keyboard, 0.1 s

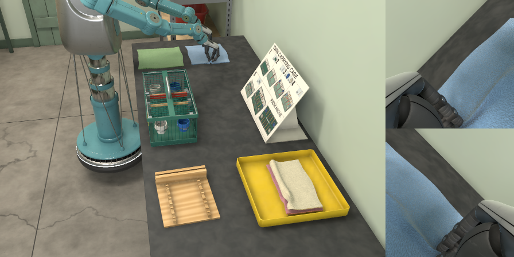R 104 1038 2044, 0 100 0, 98 0 19, 1, tips 15 35 125, 21 50 126, 4 51 124. L 77 1037 2236, 1 100 0, -99 1 -12, 0, tips 15 -32 124, 21 -47 125, 5 -46 124. Base. Camera 1855, 0 60 80, 100 1 0

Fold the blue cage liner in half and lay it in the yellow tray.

R> x1
